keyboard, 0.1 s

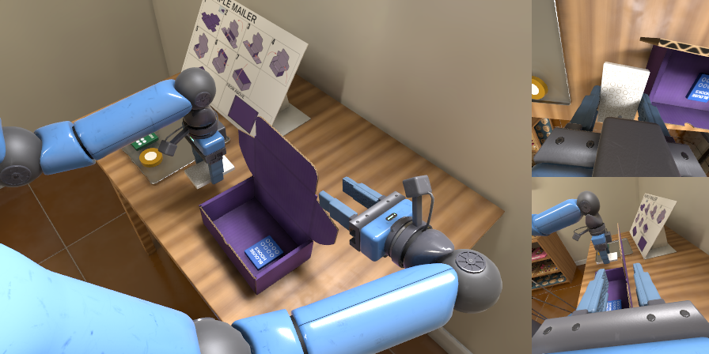R 115 499 377, -56 26 78, 81 1 58, 40. L -132 664 578, 0 100 0, 59 0 -81, 59. Base. Camera 774, 0 77 64, 100 0 0

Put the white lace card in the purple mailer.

L> d16 f1 s21 x1
